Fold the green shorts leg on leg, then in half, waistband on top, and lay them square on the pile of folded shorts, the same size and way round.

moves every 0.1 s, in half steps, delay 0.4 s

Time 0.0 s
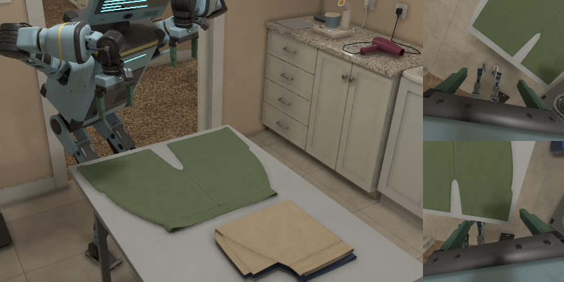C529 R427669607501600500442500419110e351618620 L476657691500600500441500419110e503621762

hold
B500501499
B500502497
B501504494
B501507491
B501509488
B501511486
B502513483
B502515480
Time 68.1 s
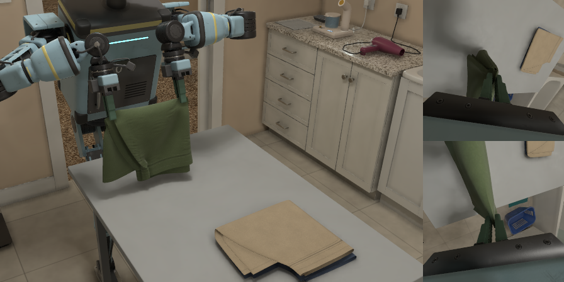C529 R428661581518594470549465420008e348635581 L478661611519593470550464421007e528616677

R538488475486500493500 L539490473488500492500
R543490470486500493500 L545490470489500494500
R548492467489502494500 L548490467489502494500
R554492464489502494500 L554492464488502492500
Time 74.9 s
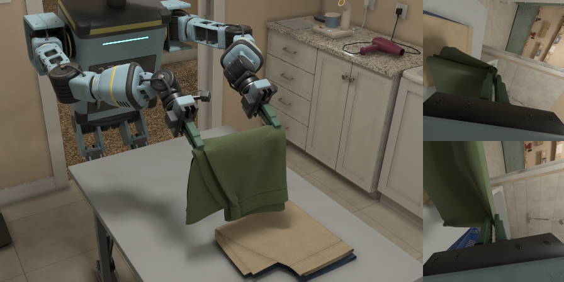C529 R494654522544545423523411461008e398639589 L545654551544546423523411460007e525630671

B502500500
B510503501
B523506504
B536510506
B547513507
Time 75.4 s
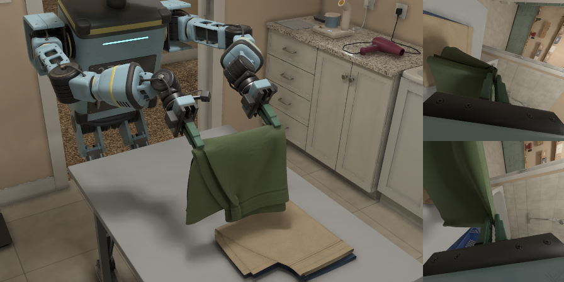C529 R494654522544545423523411461008e398639589 L545654551544546423523411460007e525630671

B554515508
B556515508
B555515508
B548513507
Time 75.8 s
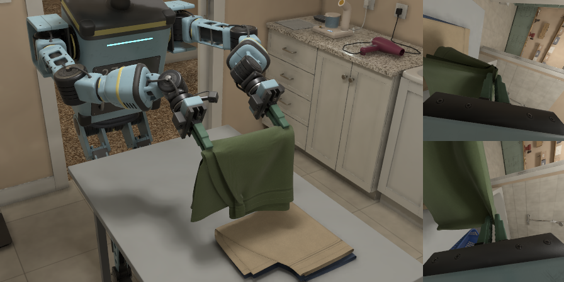C529 R505653516545545423523411461008e410639579 L556653545545546424523411461007e536630662

B539511506
B527508504
B512503502
hold
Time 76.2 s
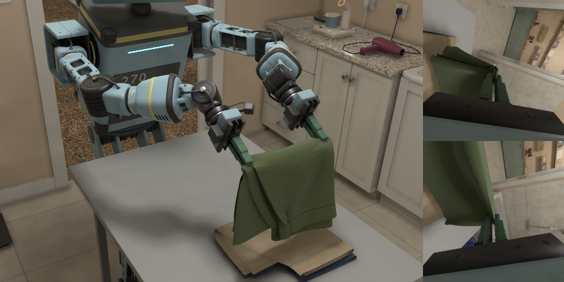C529 R529654500547546424524411461007e432639562 L579654531547546425524411461007e556630649

hold
hold
hold
hold
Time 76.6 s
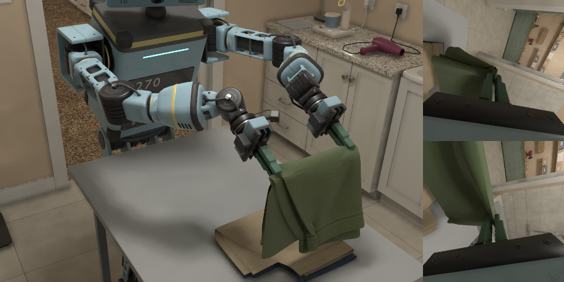C529 R539654494548546425525411462008e439639557 L589655526548546425525411461007e562630645

hold
hold
hold
hold
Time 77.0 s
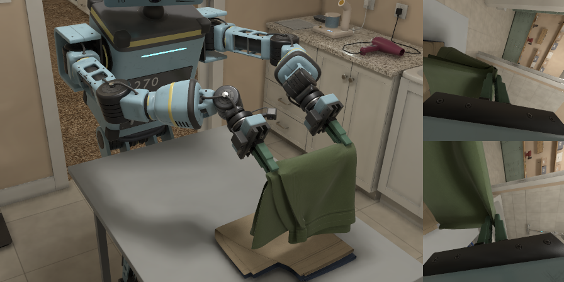C529 R538654495548545425525411462008e438639558 L588654527548546425525411461007e561630645

hold
hold
hold
hold
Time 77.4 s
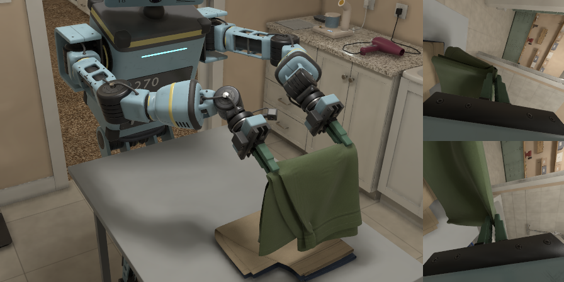C529 R538653495548545425524411462007e438639557 L588654527548546425525411461007e561630645

hold
hold
hold
hold
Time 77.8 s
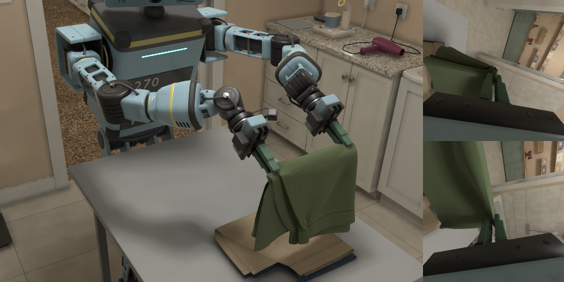C529 R538654495548545425524411462008e438639557 L588654527548546425525411461007e562630645

hold
hold
hold
hold
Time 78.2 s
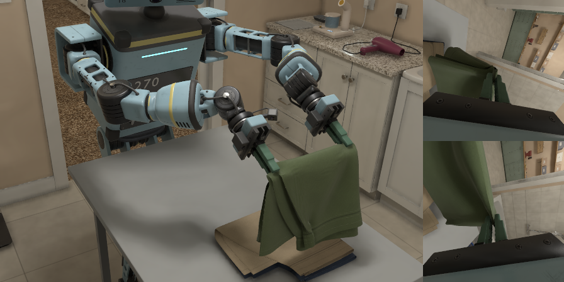C529 R538654495548545425525411462007e438639557 L588654527548546425525411461007e562630645

hold
hold
hold
hold
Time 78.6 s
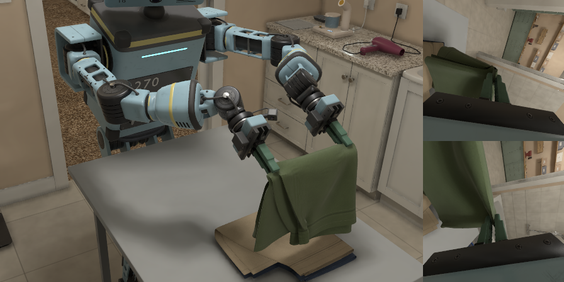C529 R538654495548545425525411462008e438639557 L588654527548546425525411461007e562630645

hold
hold
hold
hold
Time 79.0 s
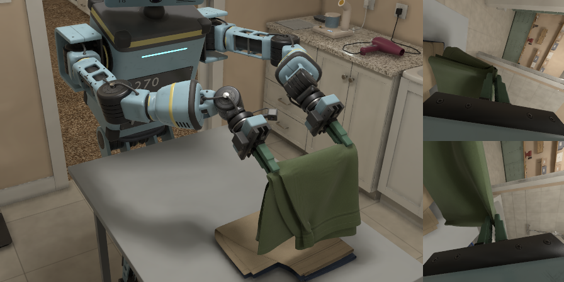C529 R538654495548545425525411462008e438639557 L588654527548546425525411461007e562630645

hold
hold
hold
hold
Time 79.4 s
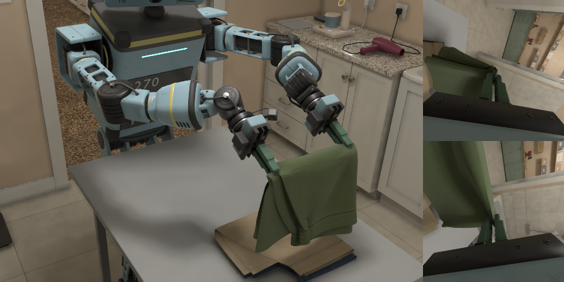C529 R538654495548545425525411462008e438639557 L588654527548546425525411461007e562630645

hold
hold
hold
hold
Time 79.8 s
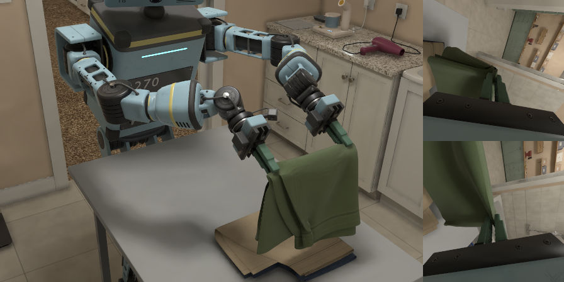C529 R538654495548545425525411462008e438639557 L588654527548546425525411461007e562630645

hold
hold
hold
hold
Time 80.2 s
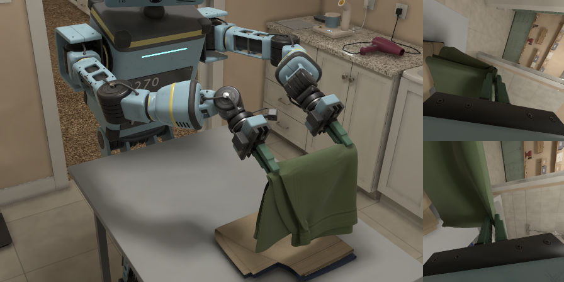C529 R538654495548545425525411462008e438639557 L588654527548546425525411461007e562630645

hold
hold
hold
hold
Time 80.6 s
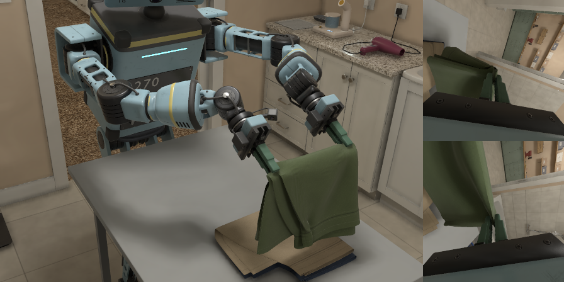C529 R538654495548545425525411462008e438639557 L588654527548546425525411461007e562630645

hold
hold
hold
hold
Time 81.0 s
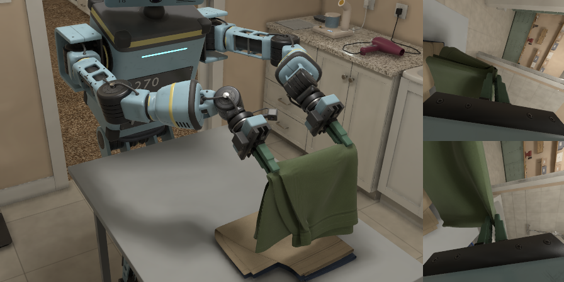C529 R538654495548545425525411462008e438639557 L588654527548546425525411461007e562630645

hold
hold
hold
hold
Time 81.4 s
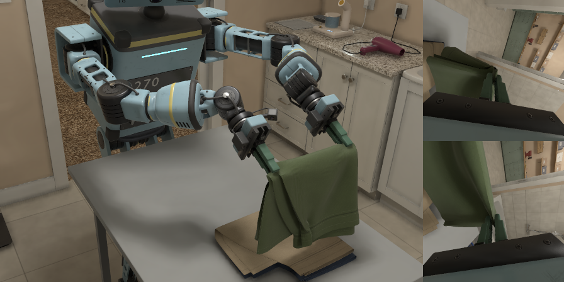C529 R538654495548545425525411462008e438639557 L588654527548546425525411461007e562630645

hold
hold
R506502489498500498500 L504500489498500498500
R511504477495500497500 L510502479495500497500
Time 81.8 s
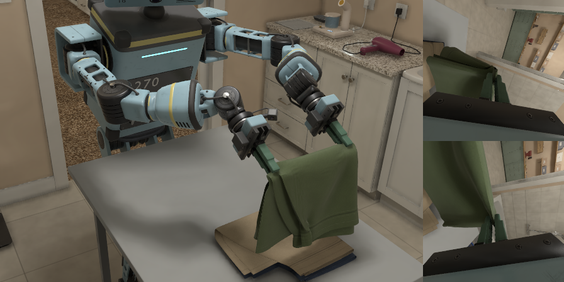C529 R538654495548545425525411462008e438639557 L588654527548546425525411461007e562630645

R513506473495500497500 L511506475495498497500
R511506475495498497500 L509506477495498497500
R508506480495498497500 L508504482493500495500
R506508482495500497500 L509506484493500495500
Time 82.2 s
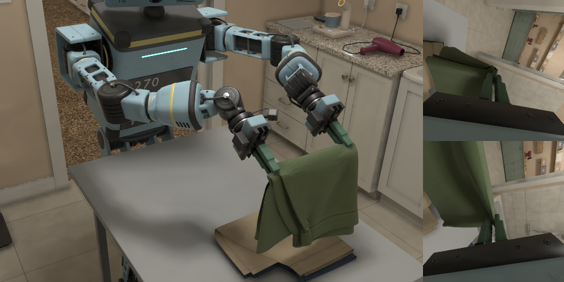C529 R539654493548544424524410463007e440639559 L588654525548545425524411462007e560631643

R507510484495500497500 L507508486495500497500
R506510489495500497500 L505510487495498497500
R504512489 L506510489495498497500
R504514489496500499500 L504514491497500497500
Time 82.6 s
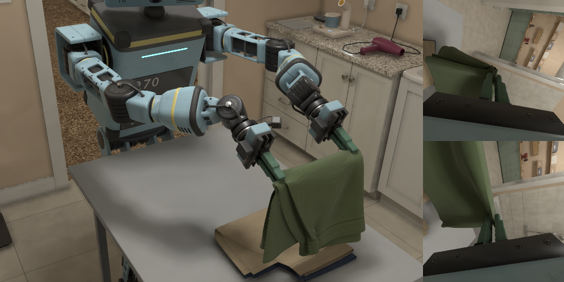C529 R541656488550541423522409466007e444640561 L591656520550541423522409466007e556633639

R505514493496500499500 L505514493497500497500
R503516497497500497500 L503516495
R498516500500500498500 L500516500
R495518505 L497518507
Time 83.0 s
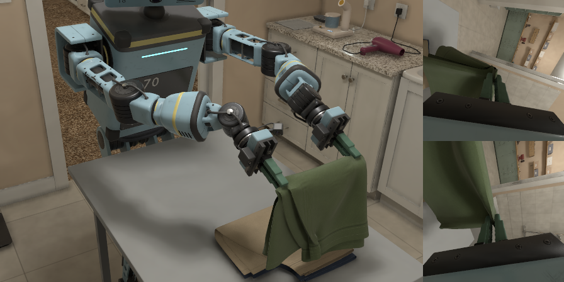C529 R542658485550538422521407468007e446641563 L592658517551538423521407469007e552635636

R492516510502500502500 L494518511500500500500
R491520514 L493518514502500502500
R491518516502500502500 L491518516
R489520517502500502500 L489520517502500502500
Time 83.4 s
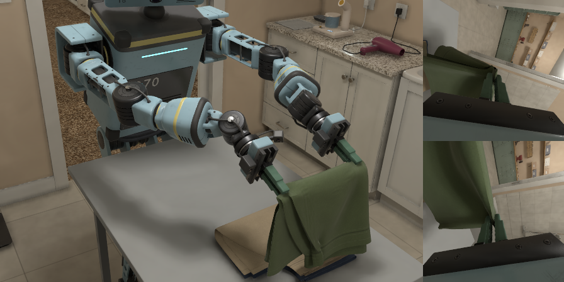C529 R543662485551536422520407470007e446643563 L592662517551537422520407469007e552638636

R489518517502500502500 L489520517502500502500
R489520515 L491518516502500502500
R491520514502500502500 L491520514503500503500
R489520515 L491520514
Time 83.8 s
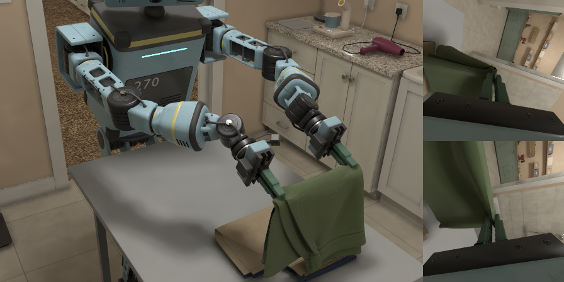C529 R541666488551539423521408468007e442646560 L590666520551538423521408468007e556639640

R489518515502500502500 L489520515502500502500
R489520517 L489520517504500501500
R489518515 L491520516504500501500
R489520517502500502500 L489520517502500502500
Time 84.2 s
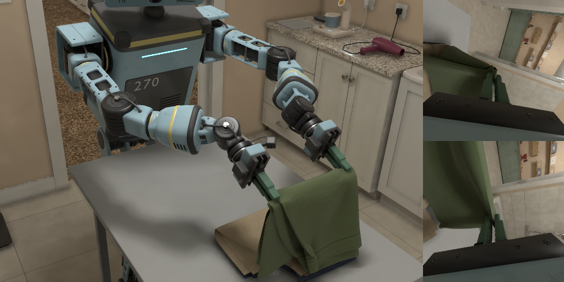C529 R539671491550541424522409466007e438649559 L588671523550541424523409466007e559640643

R489520517e489504494 L489520517503500503500
R489520517502500502500 L489520517505500503500
R489520517 L489520517
R487524517502500502500 L489522517502500502500
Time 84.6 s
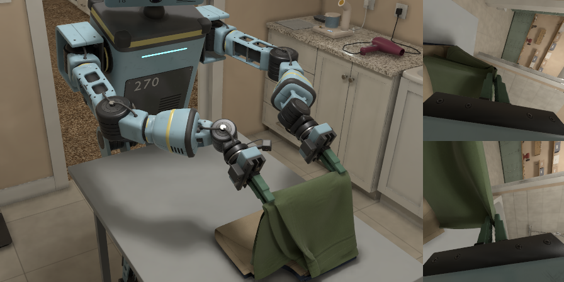C529 R536675495550542424523409465007e435652557 L586675527549544425524410463007e562642645

R487520517 L487522517503500503500
R487520517502500502500 L488520519505500503500
R488522519 L488520519
R488520519502500502500 L488520519502498502500
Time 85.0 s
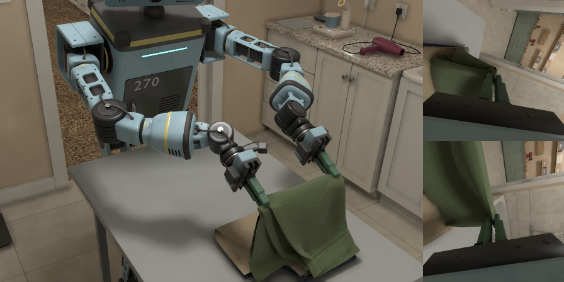C529 R534680499549544425524410463007e431654556 L583680531548546426525411461007e564644648

R486522519 L486522519502500502500
R486520519502500502500 L488520519504500501500
R492512512 L492512512
hold
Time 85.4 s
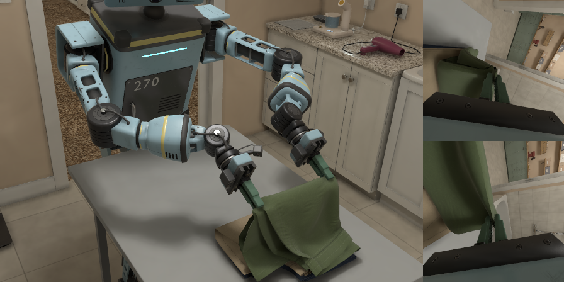C529 R531685503549545426525411462007e428657556 L580685535547549427527413459007e565645651

hold
hold
L500500500
hold
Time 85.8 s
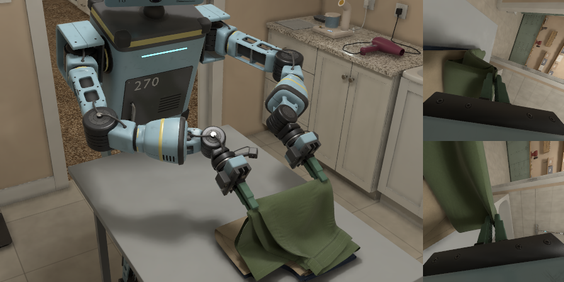C529 R529688506549547426526412461007e426659555 L578688538547551428528414457007e566646652

hold
R495506507 L497506507500500502500
R491512514 L491512514
R485518517 L488516519502500502500
R486518519500500502500 L486518519
R484520522 L486522521502500502500
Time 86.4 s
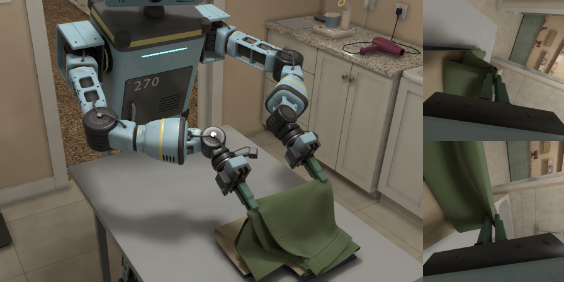C529 R529689506549547426526412461007e426659555 L578689538547552428528414457007e567646652

R483524524502500502500 L485526526502500502500
R483528526 L483528526502500502500e509504512
R484528528e485512499 L482530529504500501500e506504511
R480532529502502500500 L482530529505500503500
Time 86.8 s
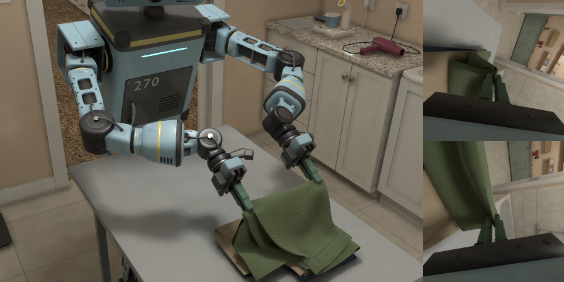C529 R526693511548548426526412460007e423662555 L575693543546553429529415455007e568648655

R479528527502502502500 L482530529
R482534529 L482534529502498502500
R483534526502500502500 L481534527504498501500
R483534526 L483534526
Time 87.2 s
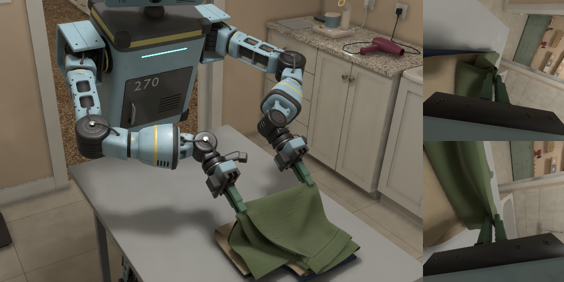C529 R522699517548549427526413459007e419665555 L571699549545556430530417453007e570650658

R483532524502500502500 L485532526502500502500
R485532524 L485532524
R486528521502500502500 L486530521502500502500
R486528521 L488528519
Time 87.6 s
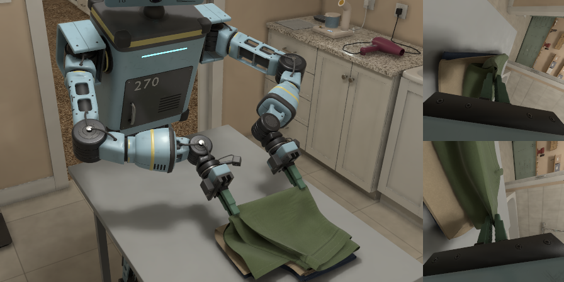C529 R518707523547551428528414458007e416669556 L567707555545558432531418452007e571654661

R487526517 L489526517502500502500
R491524514 L491524514e502498500
R492516512502500502500e498502500 L494518511e501488496
R495510507 L495510505
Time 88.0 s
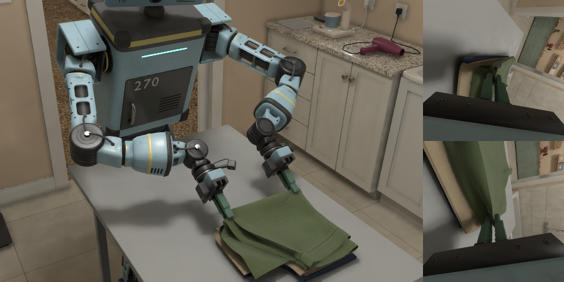C529 R515713528547552429528415456007e414673558 L564713560544559433532419451007e571658664

R498502500500500500500
hold
R500500500
hold
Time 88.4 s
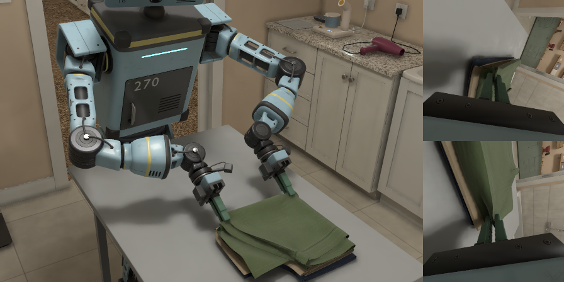C529 R513717530546553429529415455007e413674558 L562717562544560433533420450007e571657663

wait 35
R500504500 L500504502
R498508502 L500508502502500502500
R498512502 L498512502
R498514502 L498514502
R498514502 L499516504502500502500e499500496
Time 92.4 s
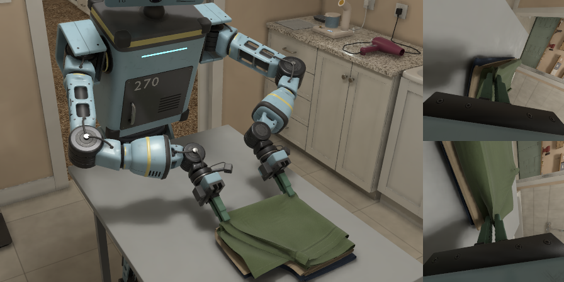C529 R513717530546553429529415456007e413675558 L562717562544560433533420450007e571657663

R498516500 L500518502e499498496
R502508498 L502518502
hold
hold
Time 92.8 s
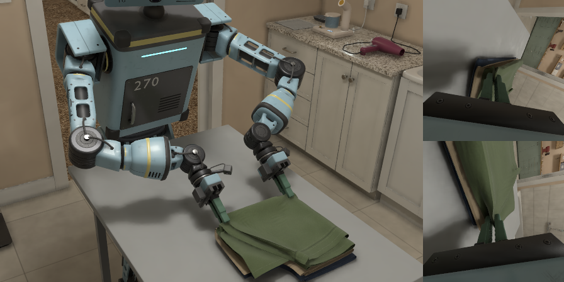C529 R512719531546553429529415456007e413676559 L562719562544560433533420450007e571657663

hold
hold
R501498496 L503500497
R503496493500500500506 L507500494502500500506
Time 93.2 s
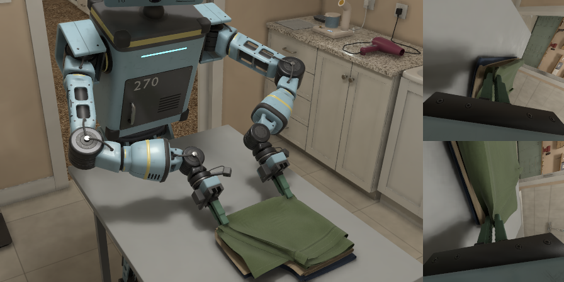C529 R512721531546553429529415456007e413676559 L561721563543561433534421449007e571658663

R503496495 L507500496
R503496495500500500508 L505498497500498500508
R503496497 L503498497
R502498498500500500507 L502500498500500500507
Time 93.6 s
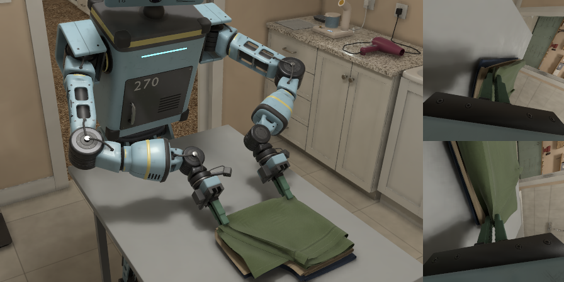C529 R513721530546553429529415456007e413676559 L562720562543561434533421449007e570657663

R502496498 L504498499
R500496500 L500502502
R499496504 L499500504
R495498507500500500503 L495498507502500500504
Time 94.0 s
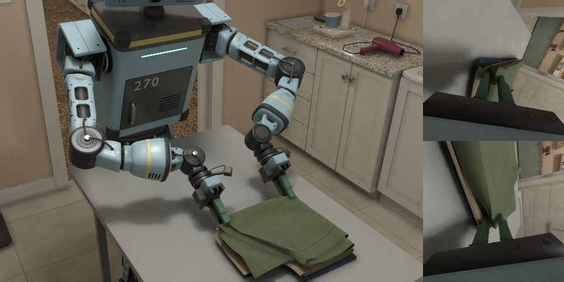C529 R513720530546553429529415456026e413676559 L562719562543561434534421449024e570657662

R491498514 L491498514
R486498521 L488498519
R485498524 L485496524e508488509
R485496526500500500503 L485496526500500500503e509474502
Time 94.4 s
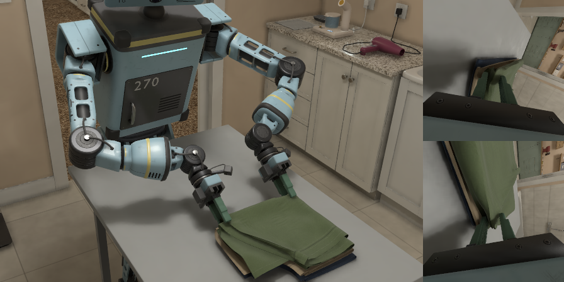C529 R513719530546553429529415456030e412676559 L562719562543561434533421449029e571657663

R485496526 L485496524e508470498
R485496524500500500507 L484496522500500502507e505472497
R486494521505500503500 L486494521503500503500e506476501
R488490519508500507506 L488490521507500505506
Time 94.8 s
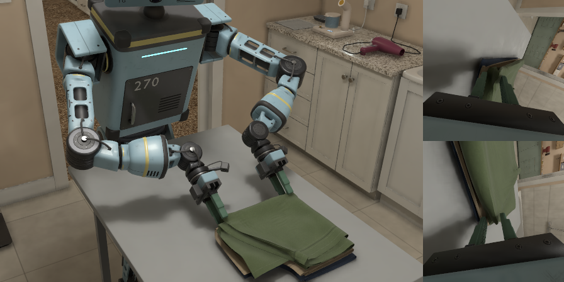C529 R510718535546553429529415456033e410676559 L559718567543561434533421448033e572654664

R490486519510500506500 L490486519507500505500
R489480517510500506507e498482490 L489478517507498505507
R489474517510500506500 L490474519509498504500
R487470517510500506507 L488470519509500504507
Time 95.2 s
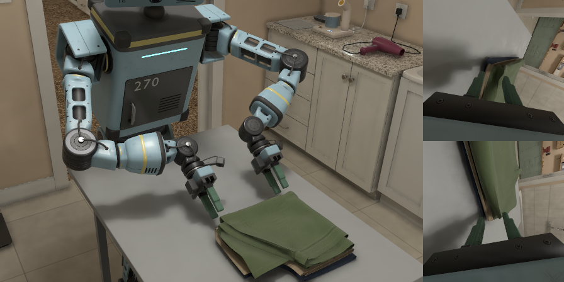C529 R507717540546555430530417454045e408676558 L556717572542563435534422447045e574649665

R488468519512500508500 L487466517508500507500
R489462517512500508506 L489462517508500507506
R491460516510500506500 L491458516507500505500
R491462516510502506500 L491462514507500505500
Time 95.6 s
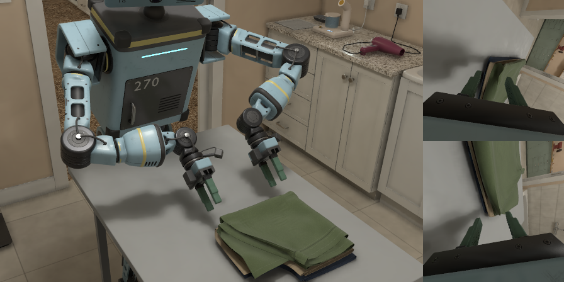C529 R504712544543562435534422448059e407673556 L554712576540568439537427443059e575644666

R494476510 L494476510505500503500
hold
hold
hold
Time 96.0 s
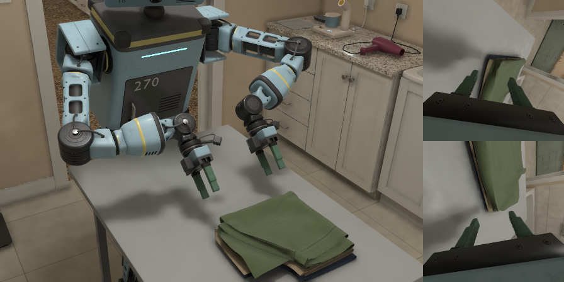C529 R502704548540569440538428442066e408669554 L551703580537573443540432439066e577638669

R520492479 L510494471498500498500
R541486461 L521490446e488490472
R545488453 L524490440498500498500e485490468
R542494456498500500500 L525492444495500497500e486498472
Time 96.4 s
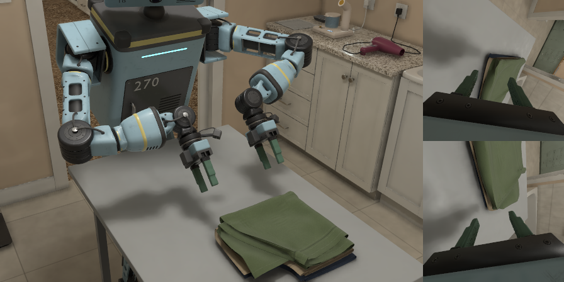C529 R501702549539571441538429441066e408668554 L551701581537574444541433438066e577637669

R537494461 L522494448495500497500e486502474
R534496466 L520496453495500497500e487502476
R529498465500498498500 L520496459
R526500468 L519500463497500497500
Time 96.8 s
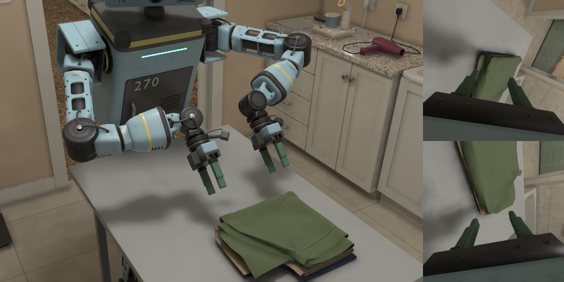C529 R509700541538571441538429441066e415665554 L555700570538573443540431439066e574636663

R520502471498500498500 L518504468495500497500
R519506473 L516508470
R519514473498500498500 L516512472498500498500
R515518474497500497500 L517516474498502498500
